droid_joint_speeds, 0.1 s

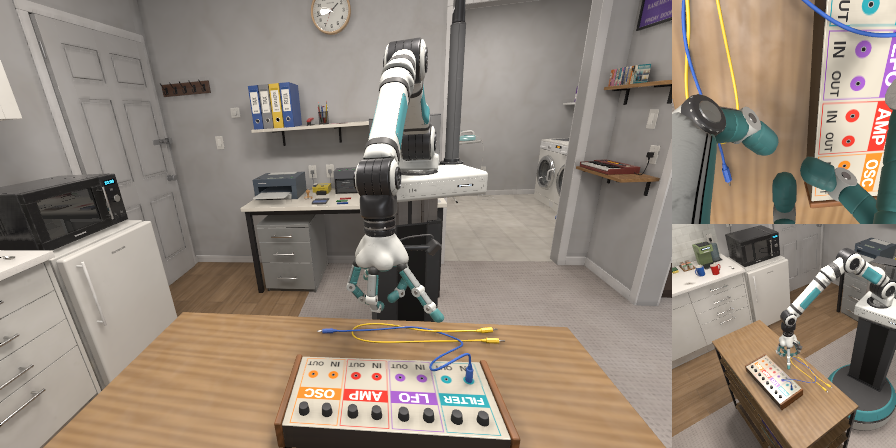R joints 26 45 84 3 46 39, 637 -271 140, 9 0 -100, 38 -92 4, 25, tips 0 -21 133, 111 -36 131, 12 17 133, -12 17 132, -112 -36 130. Torso joints 788. Base. Camera 1172 -397 505, -94 7 -33, 10 99 -7

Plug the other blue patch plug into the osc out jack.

[0.09, -0.03, 0.04, -0.06, 0.04, 1.18, 0.84, 0.000, 0.000, 0.000, 0.000, 0.000, 0.000, 0.000, 0.000, 0.000, 0.000, 0.000, 0.000, 0.000, 0.000, 0.000, 0.000, 0.000, 0.000, 0.00]
